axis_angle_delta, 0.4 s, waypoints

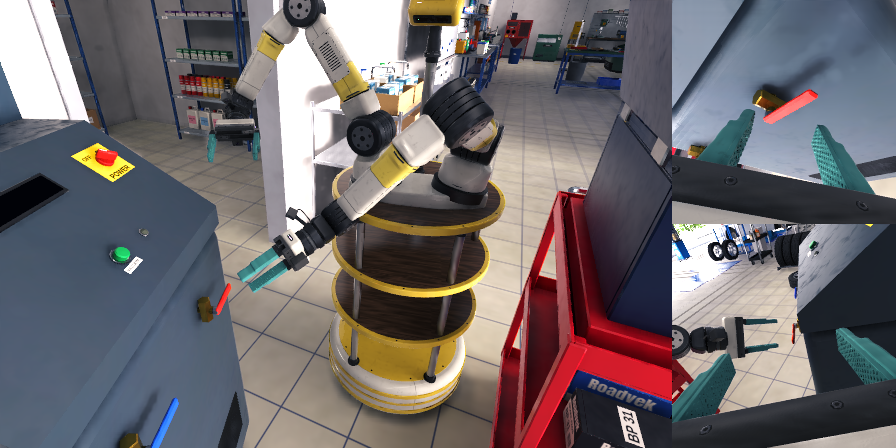R 306 -513 1064, 89 32 -34, 33 -94 -2, 110. L 586 -356 871, 61 -68 -41, -54 3 -84, 63. Camera 1187 -22 1405, -85 -19 -50, -22 97 1

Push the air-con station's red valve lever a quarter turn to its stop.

right position: 0.0 0.0 0.0; rotation: -0.34 -0.08 -0.94 0.1
left position: 1.7 -4.4 -2.5; rotation: 0.07 0.07 -0.99 0.5
